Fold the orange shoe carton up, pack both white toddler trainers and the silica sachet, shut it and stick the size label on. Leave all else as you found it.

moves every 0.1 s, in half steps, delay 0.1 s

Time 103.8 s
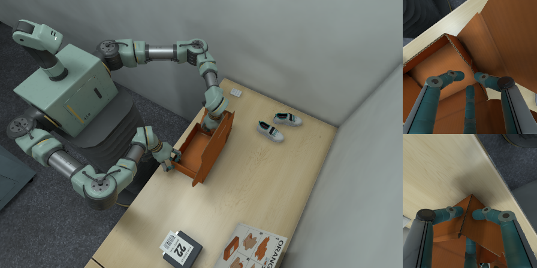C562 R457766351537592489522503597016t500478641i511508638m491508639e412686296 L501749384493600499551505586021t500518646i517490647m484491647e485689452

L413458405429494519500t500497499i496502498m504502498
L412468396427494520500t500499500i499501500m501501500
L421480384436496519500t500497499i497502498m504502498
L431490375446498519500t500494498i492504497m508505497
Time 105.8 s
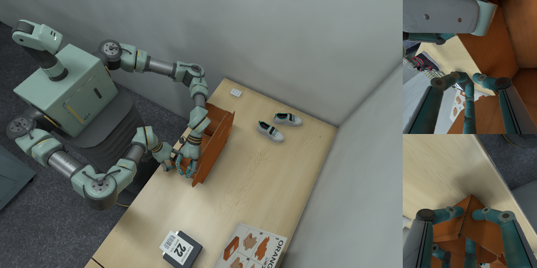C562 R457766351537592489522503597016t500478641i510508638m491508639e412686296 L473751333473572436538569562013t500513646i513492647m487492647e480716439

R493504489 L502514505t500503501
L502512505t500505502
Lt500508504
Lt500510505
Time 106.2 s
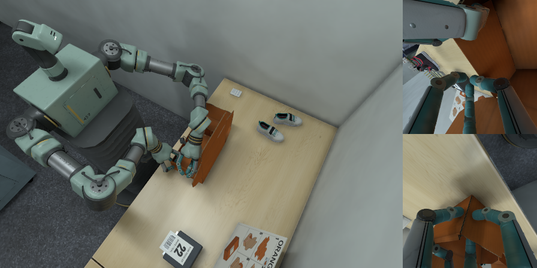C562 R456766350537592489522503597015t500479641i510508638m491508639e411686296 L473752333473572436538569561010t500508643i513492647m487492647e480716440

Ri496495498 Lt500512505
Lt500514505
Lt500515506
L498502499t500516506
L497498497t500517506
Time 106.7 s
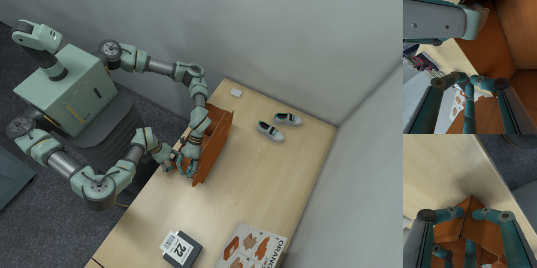C562 R456766350537592489522503597015t500479641i510508639m491508639e411686296 L473751333473572436538569561011t500510645i513492647m487492647e480716440

Lt500518506
L498502499
Lt500515504
L499508502
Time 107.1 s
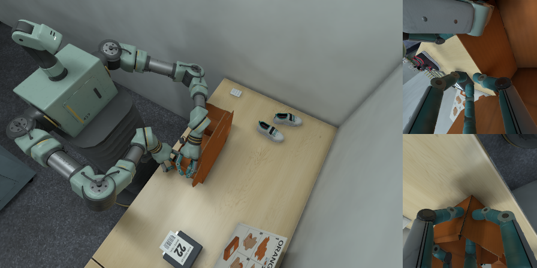C562 R456766350537592489522503597015t500479641i510508639m491508639e411686296 L473750332473572436538569561015t500516647i513492647m487492647e480716439

L501514504
L502522507
L503528510
L505534510
L505536510
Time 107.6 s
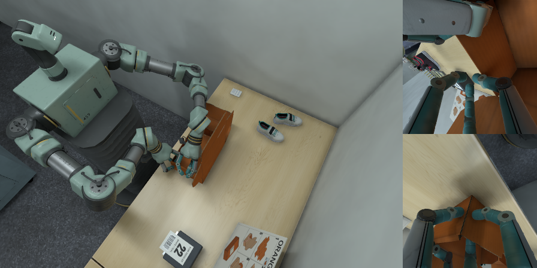C562 R456766350537592489522503597014t500480641i510507639m491507639e411686296 L473751333473572436538569561012t500512644i513492647m487492647e480716440

L505540510t500519507
Rt500514496i487491493m517489491 L503536510t500523509
L502530505t500526510
Rt500514496i486490493 L494514494t500530511
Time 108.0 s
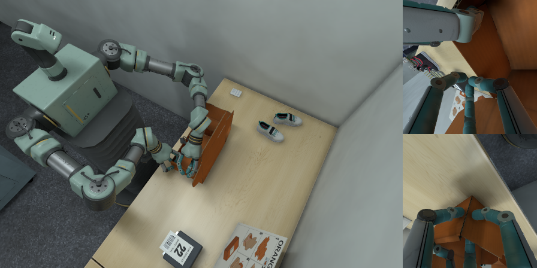C562 R456766350536592489522503597010t500481641i510507639m492504639e411686295 L474753334473572435538569561008t500505641i513492647m487492647e479717441

Ri486489491m517492489 L486496480t500532511
Rt500513494i486488491m517493489 L481478470t500533510
Ri486488490m517494488 L481470470t500529507
L485476477
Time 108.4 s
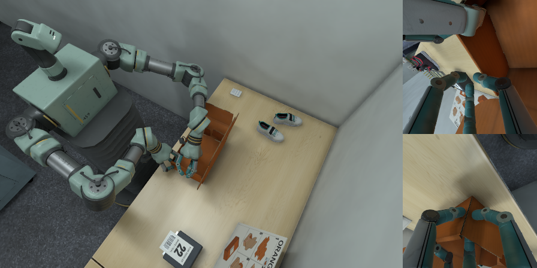C562 R456766350536593489522503597009t500482643i509508640m493503641e411686295 L473750332473572436538569562018t500520649i513492647m487492647e480715438

Lt500510501
Lt500501500
Ri486487490m518494488 Lt500493499
Lt500486497
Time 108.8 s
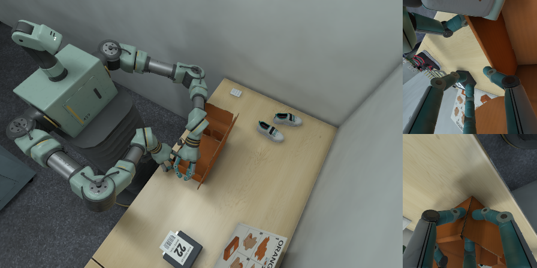C562 R456766350536593489522503597009t500483642i509508640m493504641e411686295 L471748329473572437538569562030t500538652i513492647m487492647e481714436

Lt500482496
L504502506500498500500t500485496
Ri486486489m518495487 L513510516500496500500t500490497
L518516521500494500500
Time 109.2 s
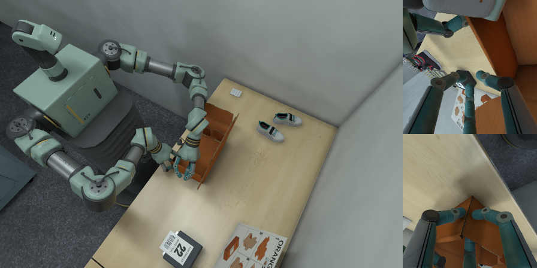C562 R456766350536593489523503597009t500483642i509508640m494504641e411685295 L471748329473572436538569562017t500518648i513492647m487492647e480714437

L514518520
Rm519496487 L508518514
L505518510
L502516505
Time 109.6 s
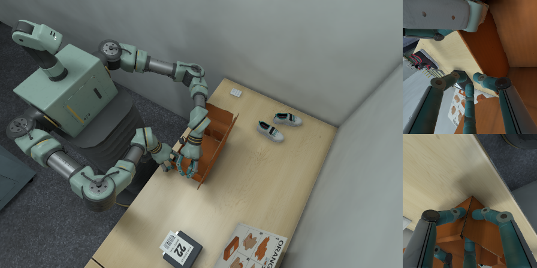C562 R456766350536593489523503597009t500483642i510508640m494504641e411685295 L474751332474572436537569563015t500516647i513492647m487492647e480716439

hold
L501512503t500505502
Ri486485489m519497488 L501514504t500507503
L502520505t500509504
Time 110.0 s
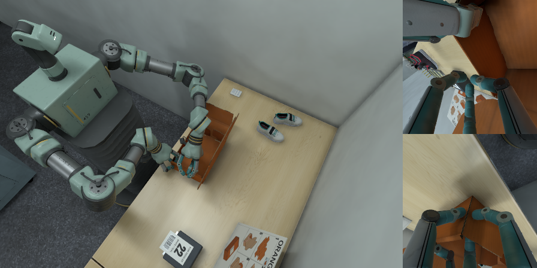C562 R456766350536593489523503597009t500483642i510508640m494504641e411686295 L474752333475572435537569562011t500509644i513492647m487492647e480716440

L502524505t500511505
L502528505t500514505
L502530507t500517506
L502532505t500520508
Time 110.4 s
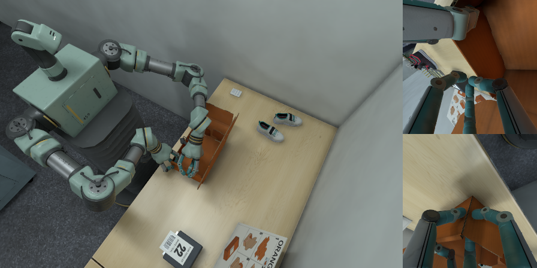C562 R456766350536593489523503597008t500483642i510507640m494504641e411686295 L475753333475572435537569562007t500505641i513492647m487492647e479717441

Ri485485488m519498488 Lt500524509
L497518497t500527511
L489500483t500530511
L482480472t500532511
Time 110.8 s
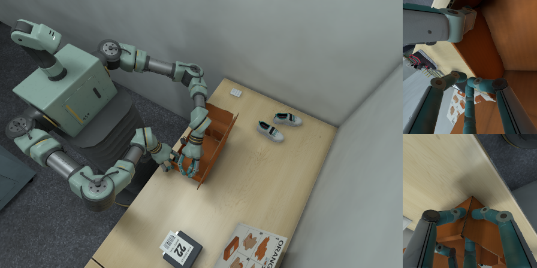C562 R456766350536593489523503597008t500483642i511506640m494505641e411686295 L475753333475572435537569562008t500505641i513492647m487492647e479717440

L480468467t500531509
Rt500511495i483488488 L483468470t500524506
L487478483
Lt500504501
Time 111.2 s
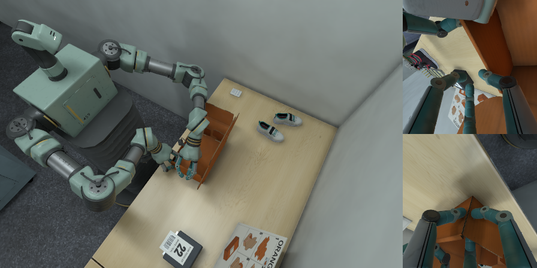C562 R456766350536593489523503597008t500484642i511505640m494505641e411686295 L473749329475573436537568563025t500531651i513492647m487492647e480714436

Lt500496500
Lt500484497
Lt500482496
Rt500510495i482488487 L499500502t500484496
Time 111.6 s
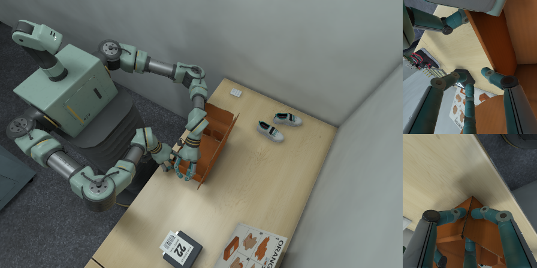C562 R456766350536593489523503597008t500484642i511506640m494505641e411685295 L472747328475572436536569563025t500531651i513492647m487492647e481714436

L504506512500502500500t500491497
L509512522
L510518525t500499499
L508518518
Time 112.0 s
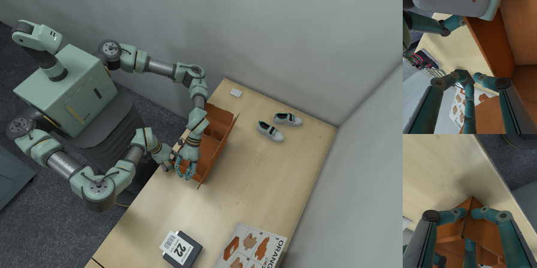C562 R456766350536593489523503597008t500484642i511506640m494505641e411685295 L473748330474572436537569562015t500516647i513492647m487492647e480714437

Ri481489486m519498487 L504518512
L502518507
L501514504
Rt501509495 L501512504
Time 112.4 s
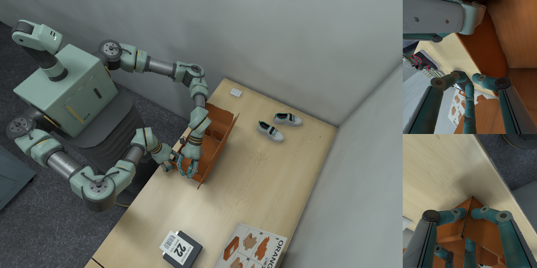C562 R456766350536593489523503597008t500484642i511506640m494505641e411685295 L474751332474572436537569562013t500513645i513492647m487492647e480716440

Ri480489486 L499514504t500506503
Rt501509496 L501520504
Rt501509496 L501526504t500510504
Rt501508496m520498487 L501530504t500512505
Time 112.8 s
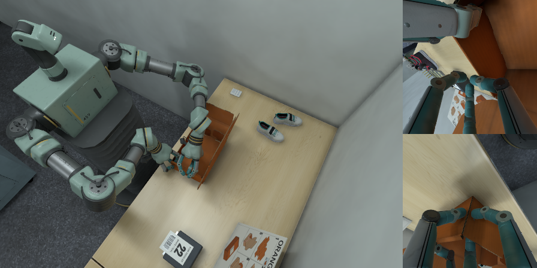C562 R456766350536593489523503597008t500484642i510506640m494505641e411686295 L474752333474572435537569562010t500508643i513492647m487492647e480717440

Rt501508496 L501534504t500515506
Rt501508496 L501538504t500519508
Rt501508496 Lt500522509
Rt501508496 Lt500527511
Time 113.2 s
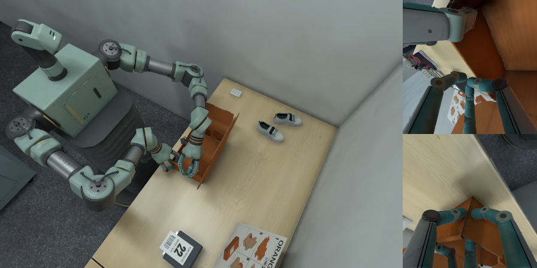C562 R456766350536593489523503597008t500484642i510506640m494505641e411686295 L475754334474572435537569562006t500502640i513492647m487492647e479718441

Rt501508496i479489485 L495520496t500530512
Rt501508496 L491510488t500534512
Rt501508496i480490486 L487500483t500536512
Rt501508496 L485492477t500535511
